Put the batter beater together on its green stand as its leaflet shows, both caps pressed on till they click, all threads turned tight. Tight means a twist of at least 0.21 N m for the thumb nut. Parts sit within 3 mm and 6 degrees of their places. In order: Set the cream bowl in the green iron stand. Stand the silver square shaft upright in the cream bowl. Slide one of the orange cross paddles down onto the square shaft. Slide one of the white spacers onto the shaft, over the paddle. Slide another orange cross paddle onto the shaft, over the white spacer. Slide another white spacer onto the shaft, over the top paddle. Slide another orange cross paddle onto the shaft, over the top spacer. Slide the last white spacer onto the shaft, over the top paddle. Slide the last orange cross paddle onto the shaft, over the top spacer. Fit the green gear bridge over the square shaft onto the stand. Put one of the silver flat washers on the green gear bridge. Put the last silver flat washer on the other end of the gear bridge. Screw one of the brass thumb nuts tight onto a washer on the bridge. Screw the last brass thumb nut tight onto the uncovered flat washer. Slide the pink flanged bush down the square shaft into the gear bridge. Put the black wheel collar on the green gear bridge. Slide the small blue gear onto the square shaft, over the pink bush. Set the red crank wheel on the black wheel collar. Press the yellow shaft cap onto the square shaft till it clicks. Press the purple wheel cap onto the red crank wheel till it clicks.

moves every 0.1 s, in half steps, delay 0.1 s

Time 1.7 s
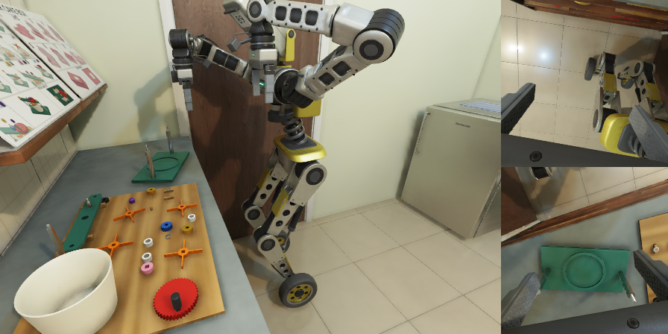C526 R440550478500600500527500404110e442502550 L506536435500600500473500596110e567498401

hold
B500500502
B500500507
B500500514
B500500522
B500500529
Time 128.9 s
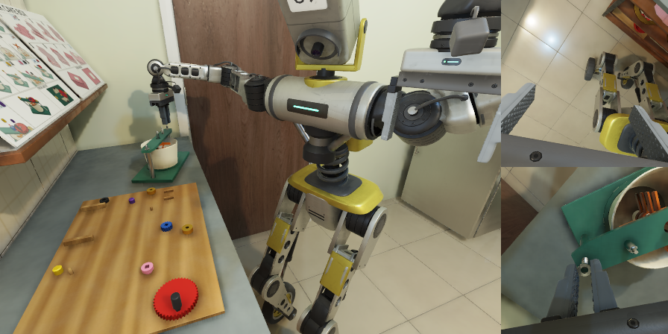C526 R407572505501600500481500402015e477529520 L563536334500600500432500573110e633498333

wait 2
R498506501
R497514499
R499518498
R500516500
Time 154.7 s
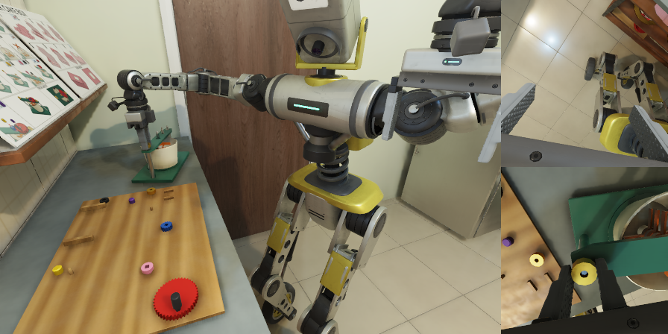C526 R407577449501600500512500599027e452532504 L563536334500600500432500573110e633498332

R494500501501610502500
R494500501501610502500
R494500501503610501500
R495500502502610499500
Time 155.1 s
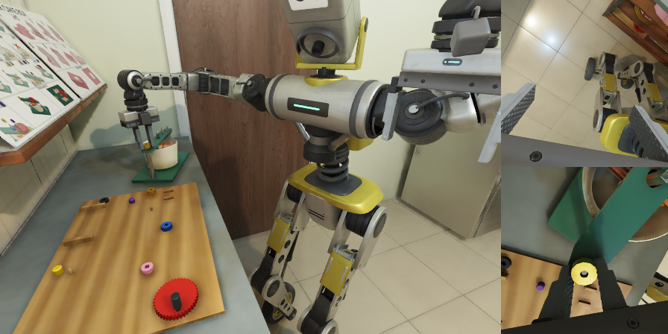C526 R407577449501600499580500560027e452532504 L563536334500600500432500573110e633498332

R496500502502610499500
R496500502502610499500
R496500502502602499500
R496500502500566500500
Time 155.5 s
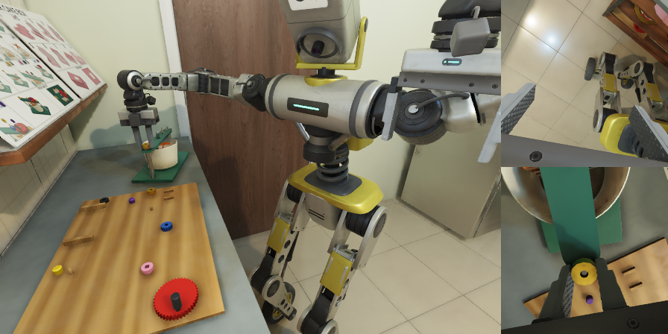C526 R406577449501600500599499485027e452532504 L563536334500600500432500573110e633498332

R497500503500526500510
hold
hold
hold
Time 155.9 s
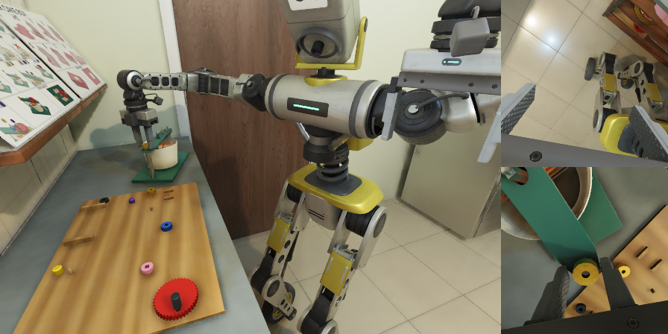C526 R406577449501600500594499465037e452532504 L563536334500600500432500573110e633498332

R501500497500492500500
R500500500500454500500
R500500500500414500500
R500500500500396500500
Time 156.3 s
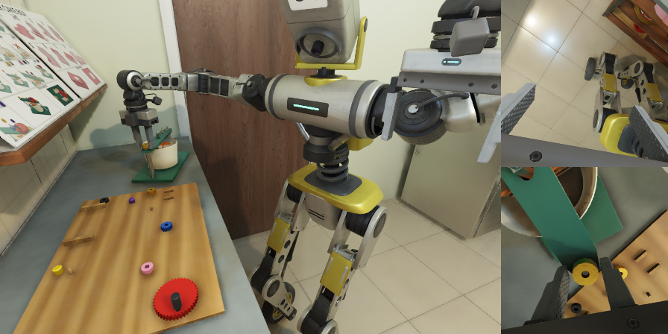C526 R406577449501600500599499487037e452532504 L563536334500600500432500573110e633498332

R500500500498392501500
R500500500498390501500
R500500500500390500500
R500500500500390500500
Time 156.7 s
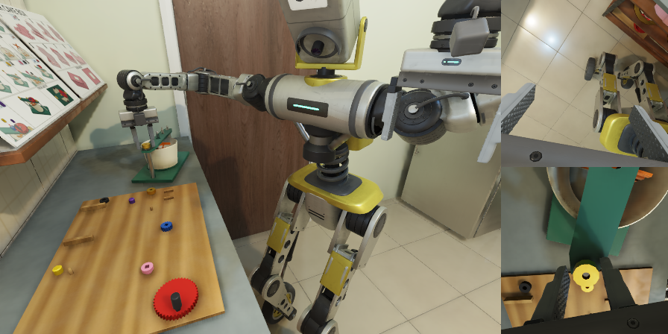C526 R406577449501600499578500562037e452532504 L563536334500600500432500573110e633498332

R500500500498390501500
R500500500499390503500
R500502500501392502500
R500500500500392500500
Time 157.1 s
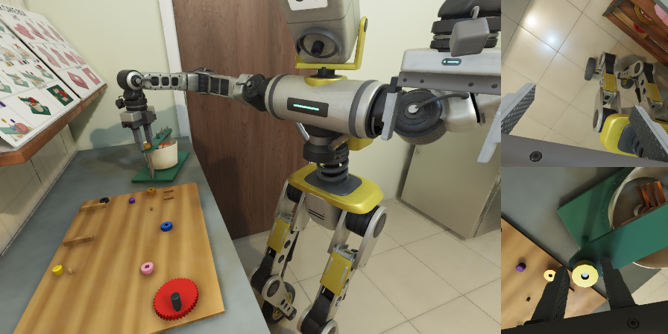C526 R406577449500600500509500600037e452532504 L563536334500600500432500573110e633498332

R500500500500390500500
R500500500500390500500
R500500500500390500500
R500500500498392501500
